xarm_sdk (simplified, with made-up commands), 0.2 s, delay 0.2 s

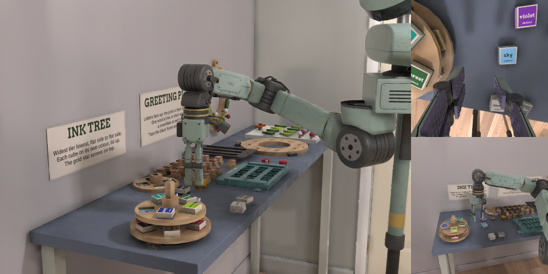R 647 75 103, 0 1 -100, -6 -100 -1, 42. Camera 445 1316 450, 14 -97 -19, -99 -14 0
arm.set_servo_cartesian([647.2, 75.5, 103.2, -179.7, 0.0, -3.7])
arm.set_gripper_position(295)

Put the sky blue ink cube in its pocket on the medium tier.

arm.set_servo_cartesian([665.4, 19.4, 75.2, -180.2, -0.1, 0.5])
